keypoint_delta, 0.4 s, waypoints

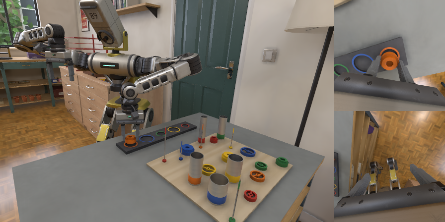R -507 163 923, 0 100 0, -95 0 30, 110. L -144 383 742, 0 100 0, -98 0 -18, 46. Base. Camera 427, 1 32 95, 100 -4 0

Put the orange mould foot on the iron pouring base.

L501507497511499502491499498 B500500500
